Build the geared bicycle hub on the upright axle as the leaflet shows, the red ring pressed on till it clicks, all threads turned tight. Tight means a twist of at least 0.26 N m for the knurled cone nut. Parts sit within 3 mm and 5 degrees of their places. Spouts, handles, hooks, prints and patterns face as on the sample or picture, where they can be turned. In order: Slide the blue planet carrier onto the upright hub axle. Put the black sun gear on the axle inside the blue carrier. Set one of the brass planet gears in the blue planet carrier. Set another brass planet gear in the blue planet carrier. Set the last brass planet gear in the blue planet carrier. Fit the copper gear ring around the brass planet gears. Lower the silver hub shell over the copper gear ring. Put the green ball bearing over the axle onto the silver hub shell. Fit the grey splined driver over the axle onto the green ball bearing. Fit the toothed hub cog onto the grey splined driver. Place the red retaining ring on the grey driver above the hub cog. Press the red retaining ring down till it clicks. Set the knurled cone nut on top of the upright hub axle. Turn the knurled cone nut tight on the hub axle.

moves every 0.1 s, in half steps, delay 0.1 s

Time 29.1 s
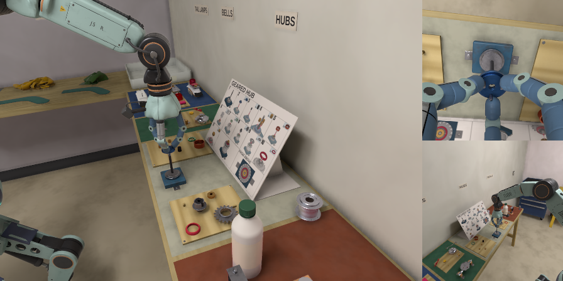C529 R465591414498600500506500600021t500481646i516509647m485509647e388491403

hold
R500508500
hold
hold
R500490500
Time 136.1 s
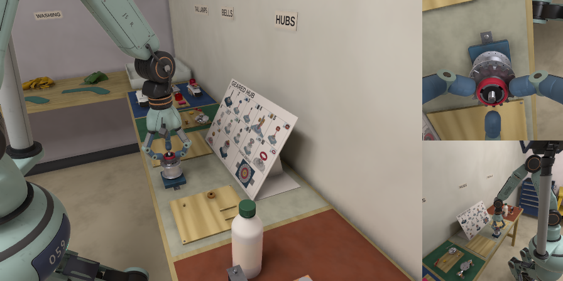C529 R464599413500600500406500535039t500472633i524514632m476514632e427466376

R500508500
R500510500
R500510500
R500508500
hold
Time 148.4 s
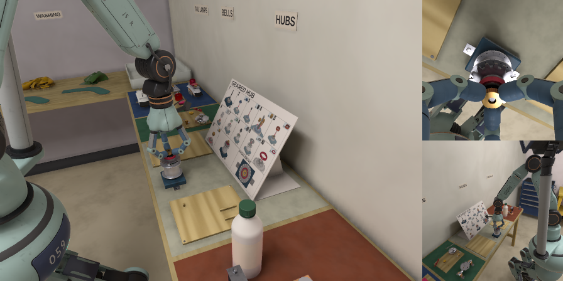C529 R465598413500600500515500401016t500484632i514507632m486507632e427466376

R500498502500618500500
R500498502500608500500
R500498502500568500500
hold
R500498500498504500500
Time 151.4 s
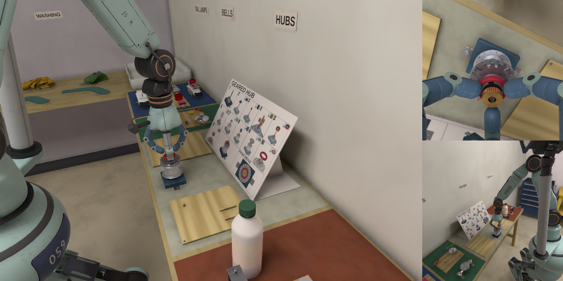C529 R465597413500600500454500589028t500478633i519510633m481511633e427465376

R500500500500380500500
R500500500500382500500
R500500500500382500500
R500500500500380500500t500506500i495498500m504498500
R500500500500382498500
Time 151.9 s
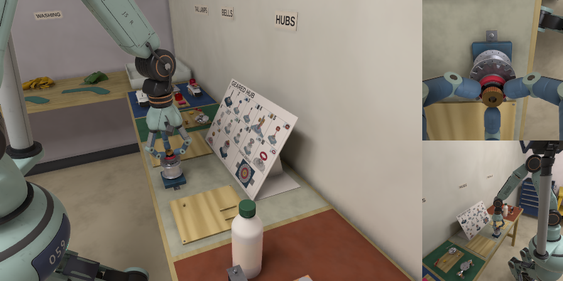C529 R465598413499600500400499496026t500479633i518510633m482510633e427466376

R500500500500392498500i495498500m505498500
R500500500500432500500t500499500i495497500m504498500
R500500500500478500500i500499500m502499500
R500500500500502500500t500503498i497497497m503498498
R500500500500514500500t500506496i494495494m507497495
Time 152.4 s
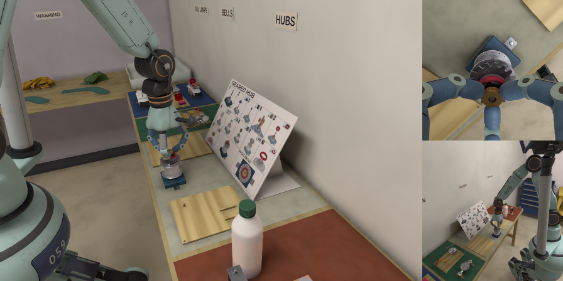C529 R464597413500600500414500448018t500482633i514509633m485508633e427465376

R502500500500552500500t500508495i491494493m509495493
R502500500500594500500t500506496
R500500500500616500500i491496495
R500500500500620500500t500505497m508495495
R500498500500618500500
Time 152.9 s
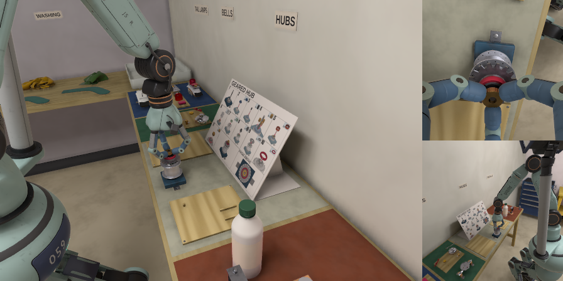C529 R465598413500600500404500528016t500484632i514508632m487508632e427466376

R500498500500618500500
R500500500500618500500
R500500500500616500500
R500500500500618500500
R500500500500618500500
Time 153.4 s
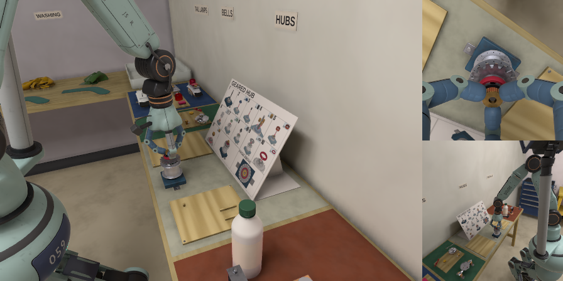C529 R465598413500600500494500600016t500484632i514508632m487508632e427466376

R500500500500620500500
R500500500500618500500
R500500500500616500500
R500500500500616500500
R500500500500620500500
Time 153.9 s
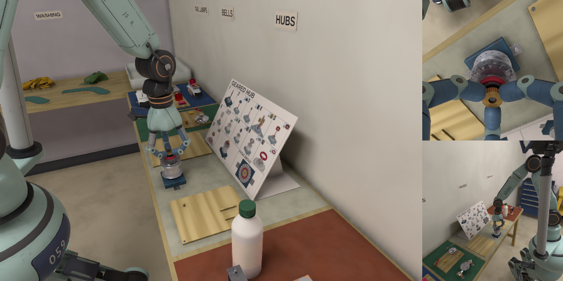C529 R465598413500600500587500550016t500484632i514508632m487508632e427466376

R500500500500618500500
R500500500500618500500
R500500500500616498500
R500500500500620498500
R500500500500620500500
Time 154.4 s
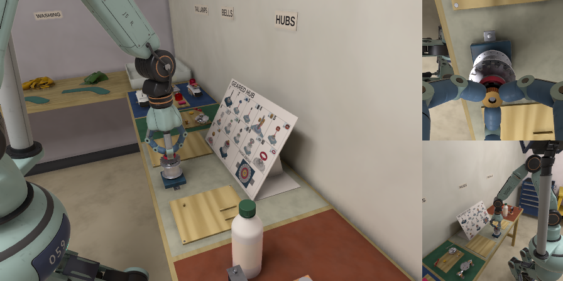C529 R465598413500600500588500453016t500484632i514508632m486508632e427466376

R500500500500618500500
R500500502500620500500
R500500502500618500500
R500500500500618500500
R500500500500618498500
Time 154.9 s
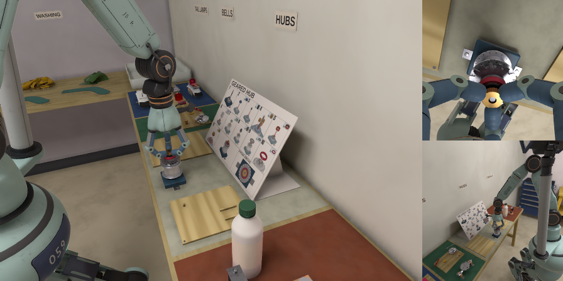C529 R465598413500600500496500400016t500484632i513508632m486508632e427466376

R500500500500610498500
R500500500500570500500i491497495
hold
Rt500504498i492497496m506496496
Ri494498497m505497497
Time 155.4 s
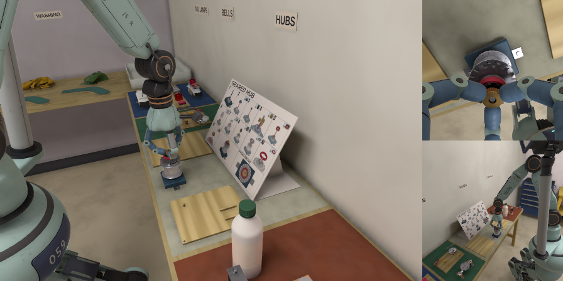C529 R465598413500600500446500416016t500484632i513509632m486508632e427466376

Rt500503499i495498498m504498498
R500500500500496500500t500501499i498499499m502499499
R500500500500484500500t500499500i501500500m499500500
R500500500500444500500t500497500i503501500m498501500
R500500500500404500500t500496500i504502500m497502500
R500500500500386500500
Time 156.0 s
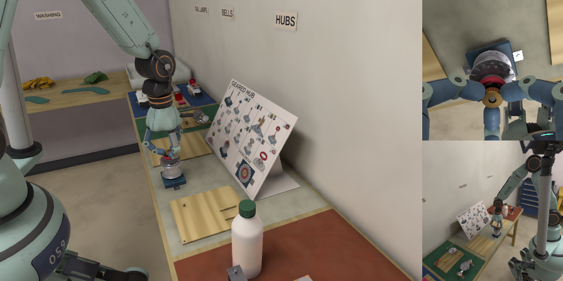C529 R465598413500600500474500404021t500481632i515510633m484508632e427466376

R500500500500382500500m498502500
R500500500500380500500t500499500i502500500
R500500500500380500500m499501500
R500500500500380500500
R500500500500380500500
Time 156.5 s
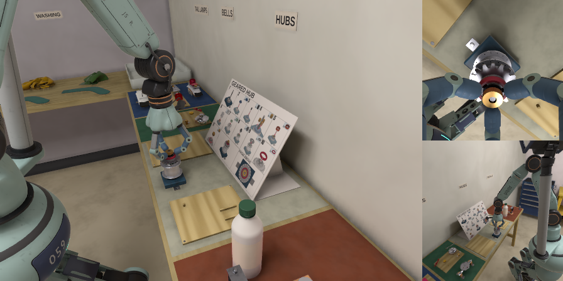C529 R465598413500600500581500442027t500479632i519511633m481511633e427465376

R500500500500378500500
R500500500500380502500
R500500500500382500500
R500500500500380500500
R500500500498380500500
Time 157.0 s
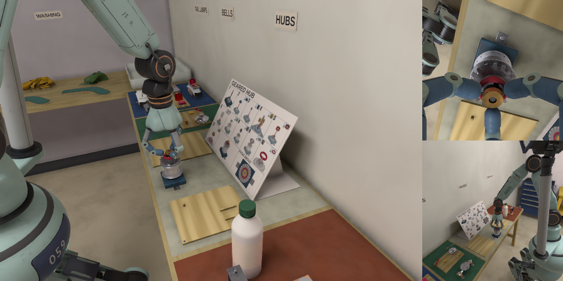C529 R465598413500600501592500539027t500479632i519511633m481511633e427465376

R500500500498380500500
R500500502500382500500
R500500500500382500500
R500500500500382500500
R500500500500380500500
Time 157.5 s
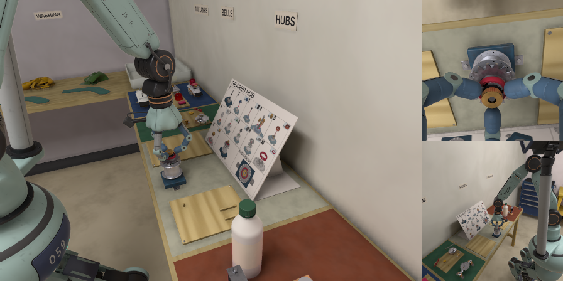C529 R465598413500600500494500600027t500479632i519511633m481511633e427466376

R502500500500380500500
R500500500500382500500
R500500500500382500500
R500500500500380500500
R500500500500382500500
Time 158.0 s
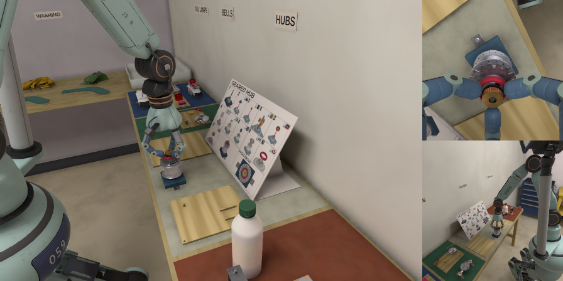C529 R465598413500600500412500547027t500479632i519511633m481511633e427466376

R500500500500382500500t500505500i495497500m504498500
R500500500500382500500
R500500500500390500500m504498500
R500500500500434500500m504497500
Rt500499500m501500500
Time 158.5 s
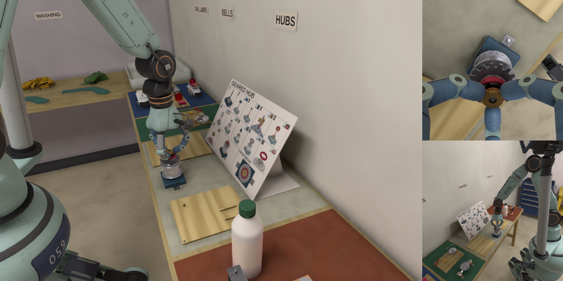C529 R465598413500600500415500448019t500483632i515509633m485509633e427466376

R500500500500500500500t500501498i496497497m504498497
R500500500500514500500t500504497i493495495m506497495
R500500500500554500500
R500500500500596500500
R500500500500616500500
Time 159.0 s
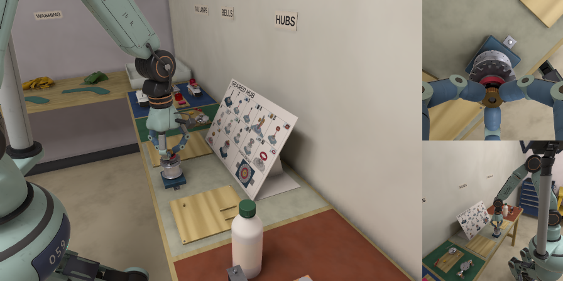C529 R465598413500600500404500471017t500483631i514508632m486508632e427466376

R502500500500618500500t500504498i493496495m506496496
R502500500500618500500t500505498i492496495m507496496
R500500500500618500500m508495495
R500500500500618500500
R500500500500618500500m507495495
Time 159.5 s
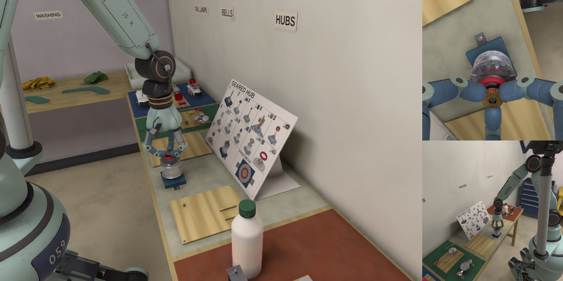C529 R465598413500600500432500573016t500484632i514508632m487508632e427466376

R500500500500620500500i491496494
R500500500500618500500t500505497
R500500500500616500500
R500500500500620500500
R500500500500620500500
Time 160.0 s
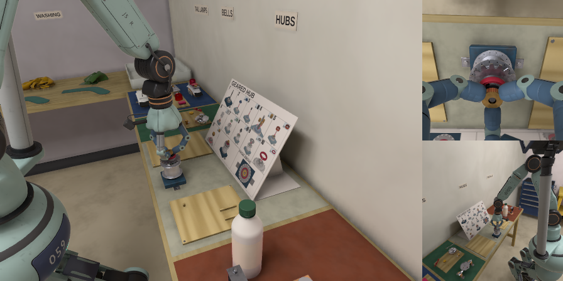C529 R465598413500600500536500593016t500484632i514508632m486508632e427466376

R500500500500618500500
R500500500500618500500
R500500500502618500500
R500500500502618500500
R500500500500620500500
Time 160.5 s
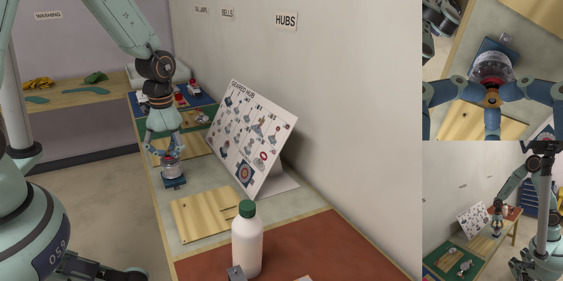C529 R465598413500600500600500509016t500484631i514508632m486508632e427466376

R500500500500618500500
R500500500500618500500
R500500500500620500500i492495495
R500500500500618500500
R500500500500620500500
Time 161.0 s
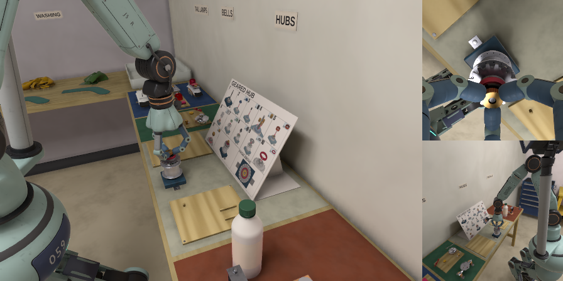C529 R465598413500600500551500414016t500484631i514508632m486508632e427466376

R500500502500618500500
R500500502500618500500
R500500500500612498500
R500500500500568498500
R500500500500524500500
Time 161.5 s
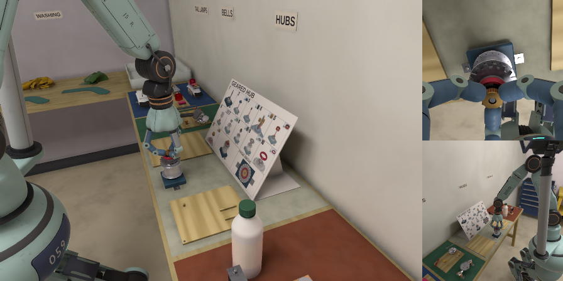C529 R465598413500600500450500413016t500484631i514507632m486508632e427466376

hold
hold
R500500500500494500500t500502499i496498498m503497498
R500500500500482500500t500499500i499500500m501500500
R500500502500444500500t500498500i502501500m498501500
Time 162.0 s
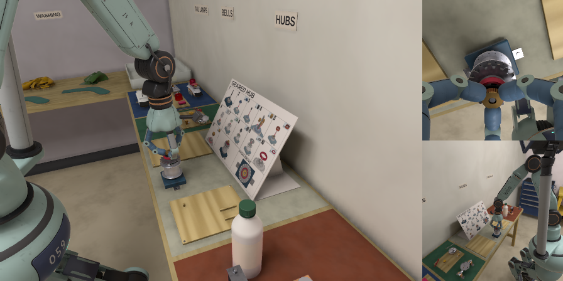C529 R465598413500600500449500414016t500483632i514508632m486508632e427466376

R500500502500404500500t500496500i504502500m497502500
R500500500500384500500
R500500500500382500500m498502500
R500500500500382500500
R500500500500382500500i501501500m499501500
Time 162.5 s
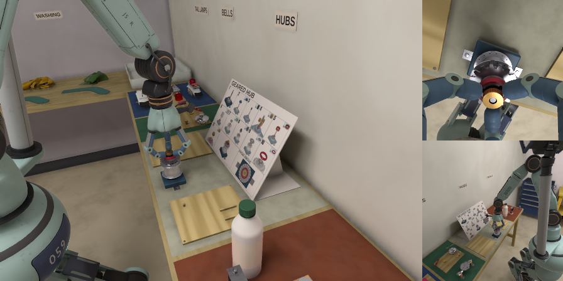C529 R465598413500600500540500408025t500479632i518510632m483510632e427466376

R500500500500382500500t500499501m499501500
R500500500500382500500
R500500500500380500500
R500500500500380500500
R500500500500384500500
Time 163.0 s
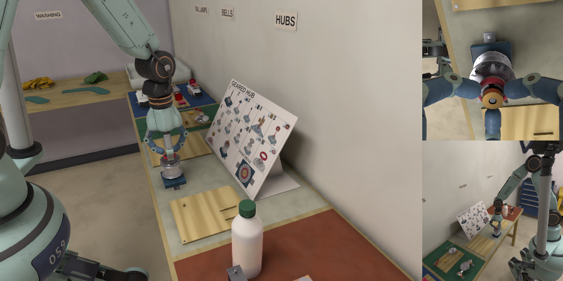C529 R465598413500600500600500496027t500478633i519511632m482511632e427466376

R500500500500382500500
R502500500500380500500
R502500500500380500500
R500500500500380500500
R500500500500382500500
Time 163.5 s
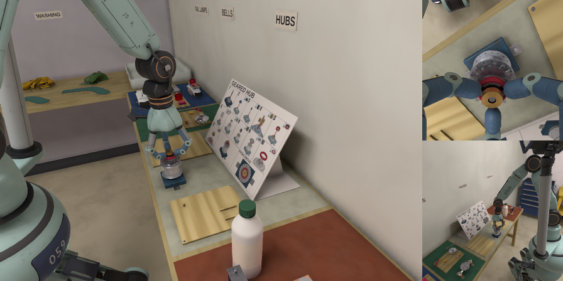C529 R465598413500600501547500588027t500478633i519511632m481511632e427466376

R500500500500380500500
R500500500500382498500
R500500500500382498500
R500500500500382500500
R500500500498382500500
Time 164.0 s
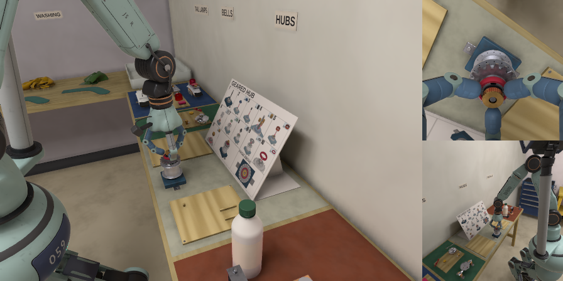C529 R465598413500600500441500581027t500478633i519511632m481511632e427466376

R500500500500380500500
R500500500500382500500
R500500500500382500500t500505500i496498500m503498500
R500500500500382500500
R500500500500388500500t500505500i496498500m503498501
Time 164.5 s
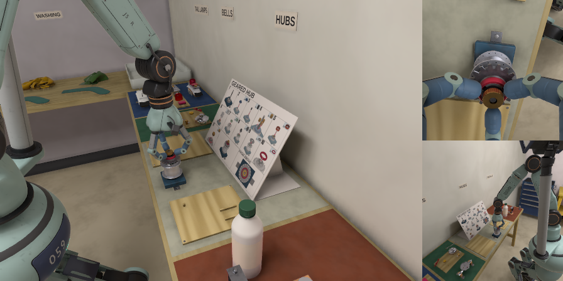C529 R465598413500600500402500482023t500481633i517510633m483510632e427466376

R500500500500434500500t500504500i496497500m504498500
Rt500499500i500499500m504497500
R500500500500502500500t500500499i499499499m501499499
R500500500500514500500t500503498i495497497m504498497
R500500500500554500500t500505497i493496496m506497496
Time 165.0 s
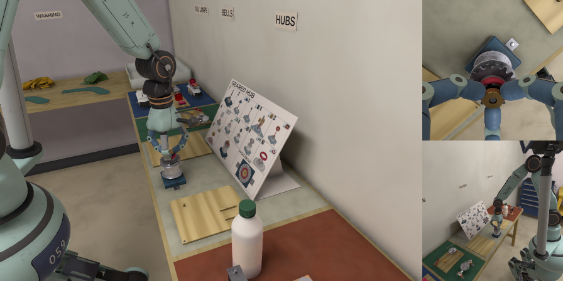C529 R465598413500600500416500446019t500483633i515509633m485508633e427466376

R500500500500596500500i494496496
R500500500500616500500m506496496
R500500500500618500500t500505497i493496495
R500500500500620500500i492496495m507495495
R500500500500618500500t500506497
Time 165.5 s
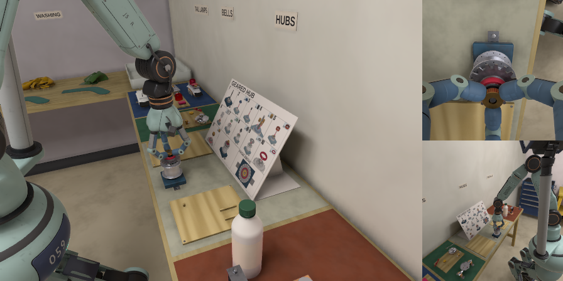C529 R465598413500600500406500535016t500484632i514508632m486509632e427466376

R500500500500620500500i491496495
R500500500500618500500
R500500500500620500500
R500500502500618500500
R500500502500620500500
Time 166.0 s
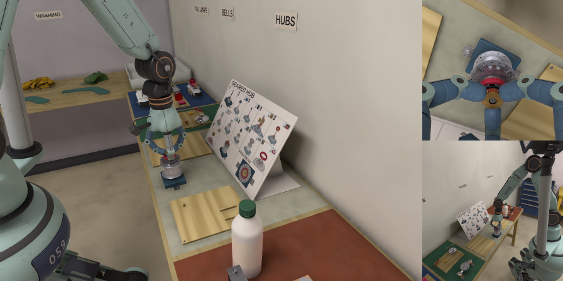C529 R465598413500600500502500600016t500484632i514508632m486508632e427466376

R500500500500620500500
R500500500500618500500
R500500500500620500500
R500500500500618500500
R500500500500620500500
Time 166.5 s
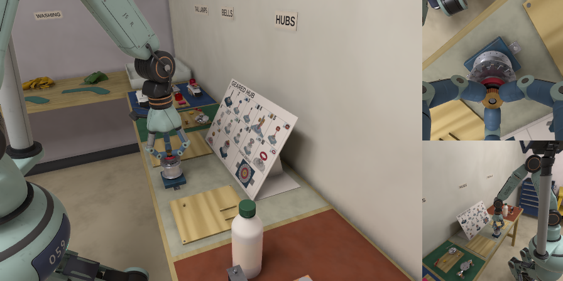C529 R465598413500600500591500541016t500484632i514508632m486508632e427466376

R500500500500618500500
R500500500500620500500
R500500500502620500500
R500500500502618500500
R500500500500618500500
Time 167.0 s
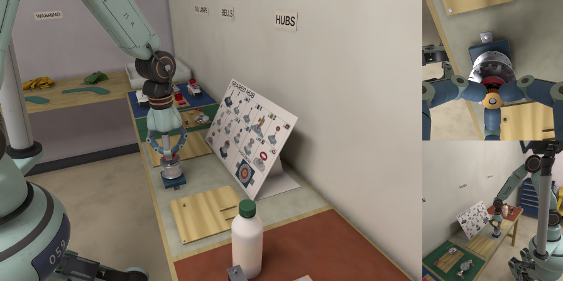C529 R465598413500600500583500445016t500484632i513508632m486508632e427466376

R500500500500620500500
R500500500500618500500
R500500500500620500500i492495494
R500500500500618500500
R500500500500612500500
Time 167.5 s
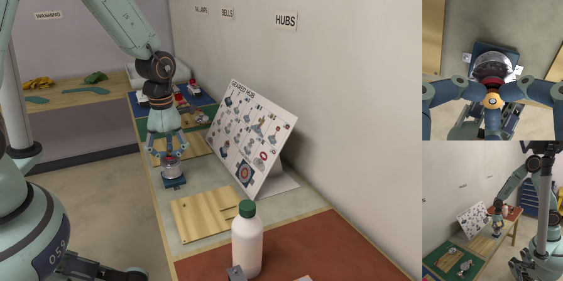C529 R465599413500600500486500401016t500484632i514508632m486508632e427466376

R500500500500568500500
hold
R500500500500504500500
hold
Rt500504497i494496496m505496496
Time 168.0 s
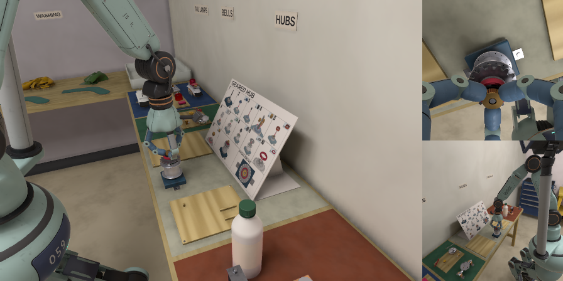C529 R465599413500600501447500415016t500484632i514508632m486508632e427466376

R500500500498494500500t500501499i498499499m502499499
R500500500498484500500t500499500i501500500m499501500
R500500502500444500500t500497500i503502500m498502500
R500500500500402500500t500496500i504502500m496502500
R500500500500384500500m497502500
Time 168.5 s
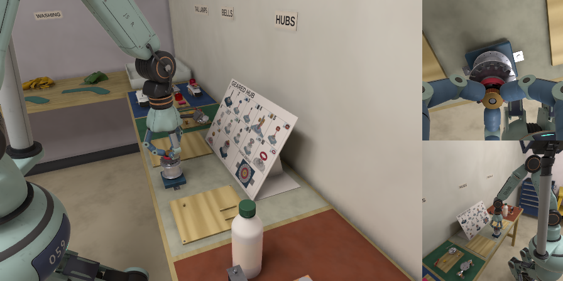C529 R465598413500600500474500403021t500482632i516509632m484509632e428466376

R500500500500382500500t500498500
R500500500500382500500t500499500
R500500500500382500500t500499500i501501500
R500500500500382500500
R500500500500382502500
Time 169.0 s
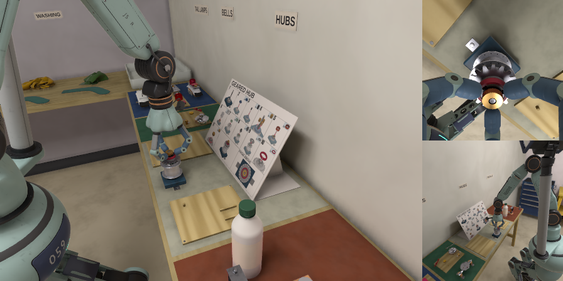C529 R465598413500600500575500434027t500479632i518511632m481511632e427466376

R500500500500382502500
R500500500500380500500
R500500500500380500500
R500500500500382500500
R500500500500380500500
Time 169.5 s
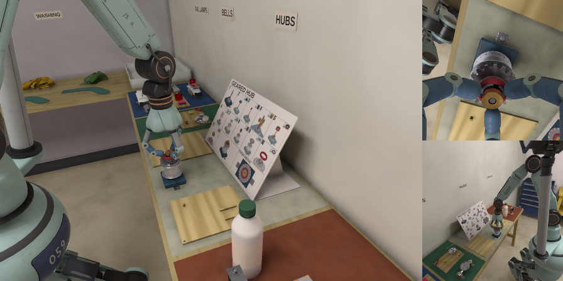C529 R465598413500600500592500539027t500478632i519511632m481511632e427466376

R500498500500378500500
R500498500500382500500
R500500500500384500500
R500500500500382500500
R500500500500380500500
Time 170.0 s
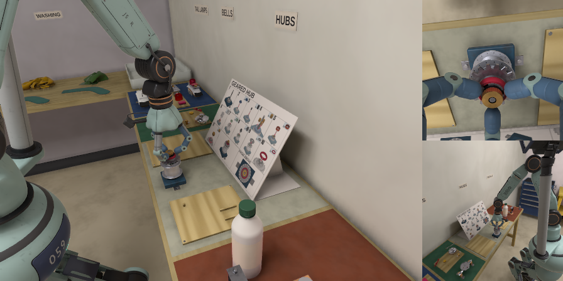C529 R465598413500600500504500600027t500478632i519511632m481511632e427466376

R500500500500382500500
R500500500500382500500
R500500500500380500500
R500500500500380500500
R500500500500382498500
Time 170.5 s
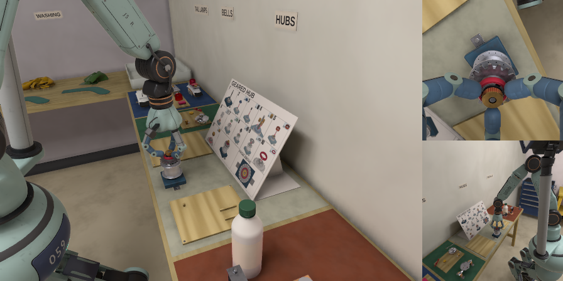C529 R465598413499600500411499546027t500478632i519511632m481511632e427466376

R500500500500382498500t500505500i496497500m504498500
R500500500500382500500
R500500500500390500500i496497500m504498500
R500500500500432500500t500499500i496498500m504498500
Rt500499500i499500500m501500500
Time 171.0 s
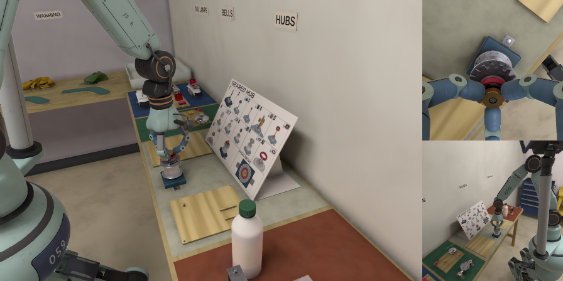C529 R465598413500600500415500447019t500483632i515509633m485509633e427466376

R500500500500500500500t500502498i497498497m503498497
R500500500500514500500t500505497i493496495m507496495
R500500500500552500500t500506497i491495494m508495494
R500498500500592500500m508496495
R502498500500610500500i492496495
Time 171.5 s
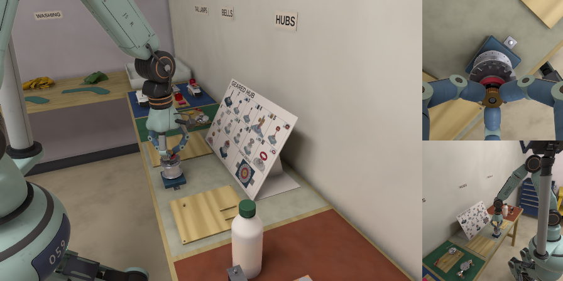C529 R465598413500600500405500468016t500484631i514508632m486508631e427466376

R502498500500612500500
R500498500500614500500
R500498500500614500500
R500500500500612500500
R500500500500612500500
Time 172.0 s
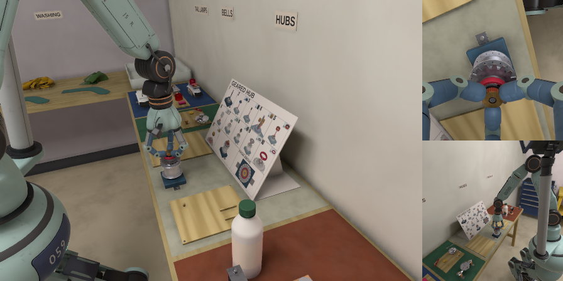C529 R465598413500600500426500568016t500484631i514508632m486508632e427466376

R500498500500614500500
R500498500500612500500
R500498500500612500500
R500498500500612500500
R500498500500612500500
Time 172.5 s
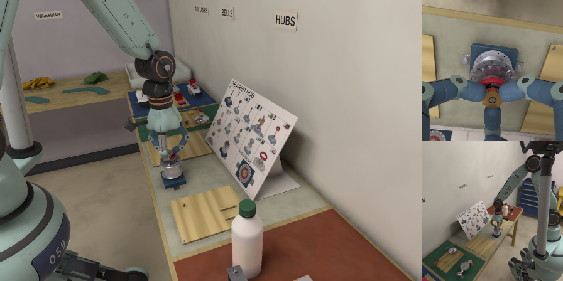C529 R465598413500600500534500594016t500484632i514508632m486508632e427466376

R500498500502614500500
R500498500502614500500
R500498500500614500500
R500498500500614500500
R500498500500614500500
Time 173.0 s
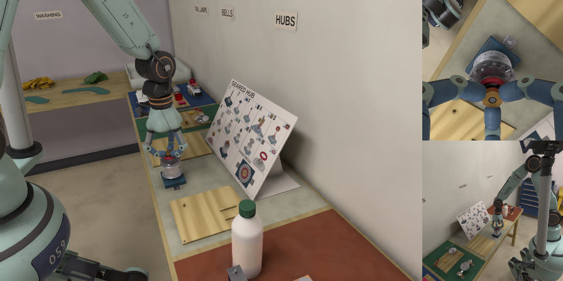C529 R465598413500600500597500526016t500484632i514508632m486508632e427466376

R500498500500612500500
R500498500500606500500
R500498500500566500500
R500498500500524500500
hold
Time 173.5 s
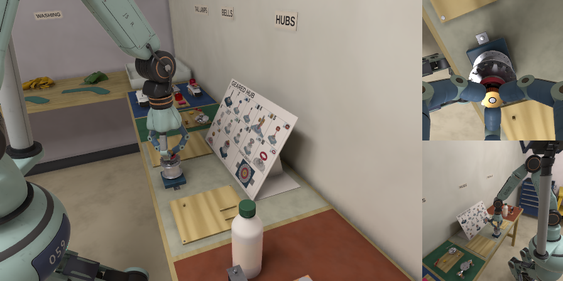C529 R465598413500600500585500447016t500484632i514508632m486508632e427466376

hold
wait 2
Rt500505497i492497496m507495496
hold
R500496502
hold
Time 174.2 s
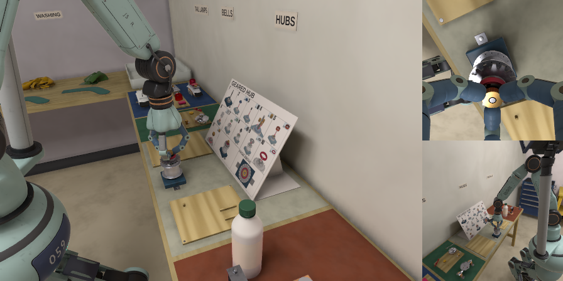C529 R465598413500600500585500447016t500484632i513509632m486508632e427466376

R500498500
hold
R500498500500510500500t500509493i486493489m514493489
R500498500500530500500t500512491i483491485m518490485
R500498500500542500500t500513491i483490485m518490485
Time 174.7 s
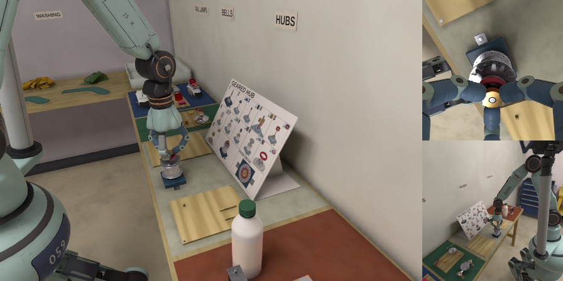C529 R465598413500600500581500442015t500484631i513509632m486507632e427466376

R500498500500546500500
R500498500500546500500
R500498500500546500500
R500498500500546498500
R500498500500546498500
